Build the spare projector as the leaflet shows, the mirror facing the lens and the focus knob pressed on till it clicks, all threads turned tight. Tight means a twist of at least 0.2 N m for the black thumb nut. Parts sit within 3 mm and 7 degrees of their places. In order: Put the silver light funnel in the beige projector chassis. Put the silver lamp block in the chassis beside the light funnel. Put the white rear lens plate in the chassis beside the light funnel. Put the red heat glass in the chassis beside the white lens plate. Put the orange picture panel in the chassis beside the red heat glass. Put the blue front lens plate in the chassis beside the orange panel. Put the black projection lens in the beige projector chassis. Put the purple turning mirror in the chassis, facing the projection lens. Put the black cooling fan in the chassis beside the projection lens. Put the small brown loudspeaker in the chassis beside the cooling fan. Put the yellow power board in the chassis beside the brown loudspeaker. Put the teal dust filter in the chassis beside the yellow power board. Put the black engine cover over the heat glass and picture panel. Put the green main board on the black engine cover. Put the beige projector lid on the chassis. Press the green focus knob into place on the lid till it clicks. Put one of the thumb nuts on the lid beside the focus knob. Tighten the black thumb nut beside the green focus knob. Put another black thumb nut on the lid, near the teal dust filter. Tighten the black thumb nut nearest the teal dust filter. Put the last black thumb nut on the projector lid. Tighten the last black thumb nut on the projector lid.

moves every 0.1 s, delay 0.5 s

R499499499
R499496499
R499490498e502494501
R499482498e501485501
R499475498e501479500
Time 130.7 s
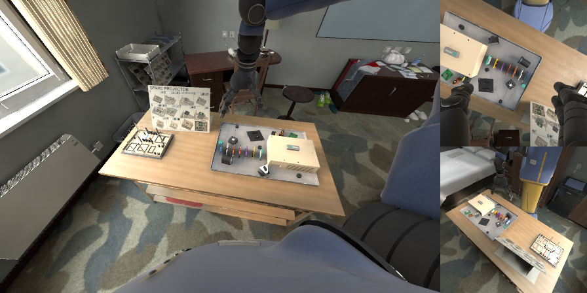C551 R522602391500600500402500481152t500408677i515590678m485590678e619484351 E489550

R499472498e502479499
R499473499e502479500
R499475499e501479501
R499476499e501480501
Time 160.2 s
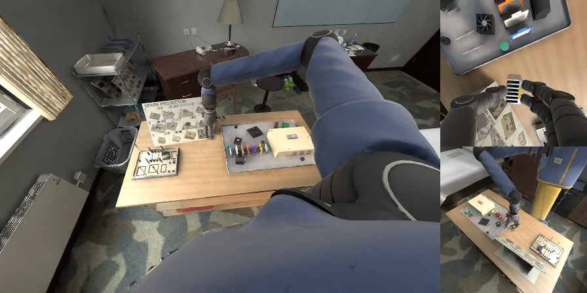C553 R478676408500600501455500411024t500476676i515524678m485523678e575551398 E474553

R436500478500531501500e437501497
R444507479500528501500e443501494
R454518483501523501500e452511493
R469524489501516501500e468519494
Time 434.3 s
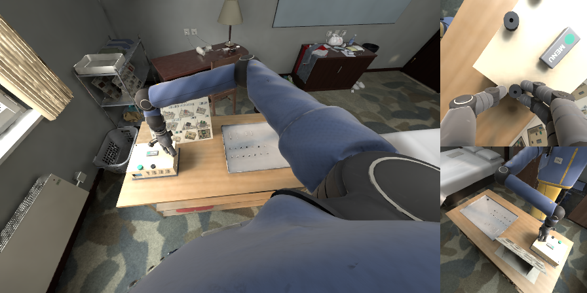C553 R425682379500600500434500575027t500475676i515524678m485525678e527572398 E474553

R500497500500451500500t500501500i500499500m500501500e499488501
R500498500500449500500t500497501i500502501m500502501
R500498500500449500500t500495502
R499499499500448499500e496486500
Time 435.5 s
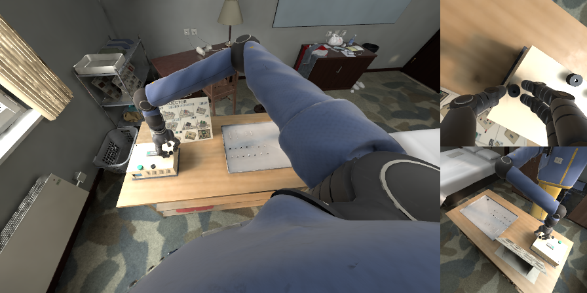C553 R425680379500600500429500430028t500474677i515524678m485524678e522554399 E474553

R499499498500448500500
R499499498500449500500e489482496
R498498499500449500500
R498498498499449500500
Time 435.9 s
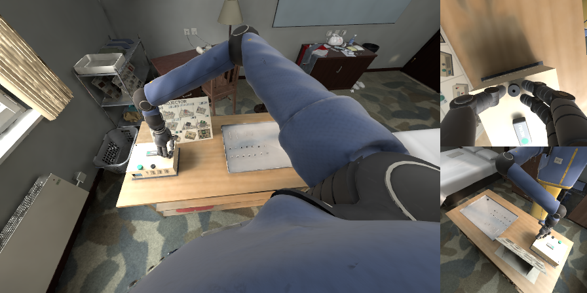C553 R424681379501600500494500400028t500474677i515524678m485524678e518547398 E474553

R499499497499449500500e491484496
R500499498500448500500
R500498499500447500500
R500499497500446500500e487481493
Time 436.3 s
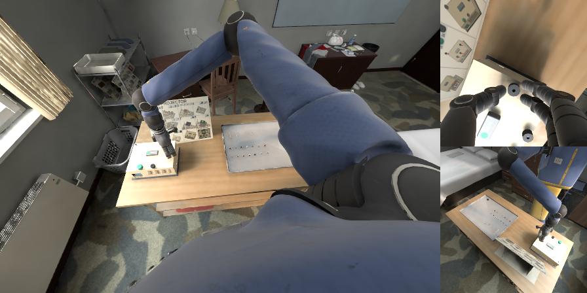C553 R424680379500600500564500423028t500474677i515524678m485524678e514538397 E474553

R499498498500446500500
R500498498500446500500
R500498497499447500500e485481491
R501499498500447500500
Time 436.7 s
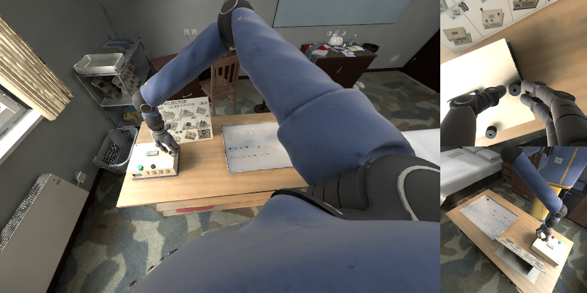C553 R423681379500600500599500487028t500474677i515524678m485524678e510531395 E474553

R501499498500446500500
R501499499500446499500
R501498499500447499500
R500499499500453500500e484484488
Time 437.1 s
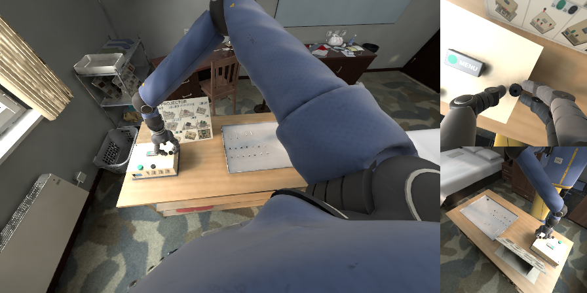C553 R424681378500600500580500560028t500474677i515524678m485524678e504521391 E474553

R500504498499472500500
R500506499500490500500
hold
hold
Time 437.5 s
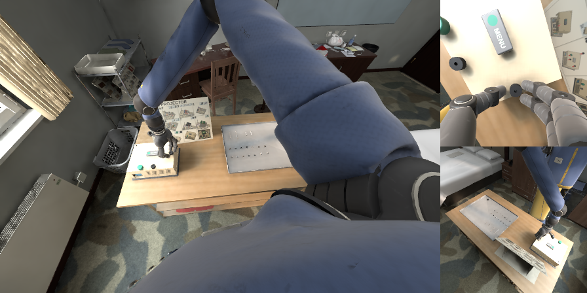C553 R424681378501600500515499599028t500474677i515524678m485524678e497513386 E474553

R501500499t500502500i500498500m500498500
R501498499500504500500t500505500i500495500m500495500
R500497499500522500500t500505500
R498498499501542500500t500505500i500495500m500494500e523529518
